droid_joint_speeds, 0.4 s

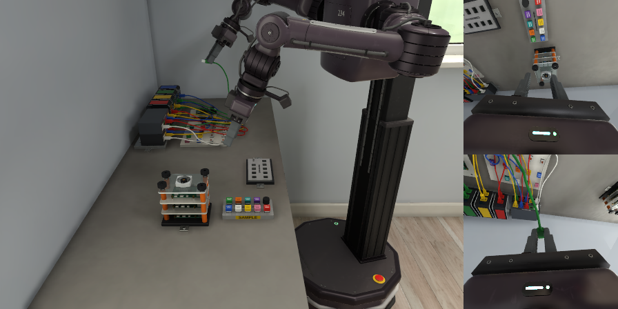R joints 110 62 -92 126 -77 -16 149, 517 -206 331, 61 6 -79, -8 100 1, 13. L joints 92 65 -85 100 -74 -1 97, 556 293 248, 33 -17 -93, 47 88 1, 40. Torso joints 774. Base. Camera 732 1107 640, -19 -86 -47, -97 23 -3

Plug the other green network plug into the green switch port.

[-0.18, -0.61, -0.46, -0.92, 0.23, -0.11, 0.28, 1.00, 0.00, 0.01, 0.00, 0.01, -0.01, 0.00, 0.01, 0.63, -0.001, 0.000, 0.000, 0.000]
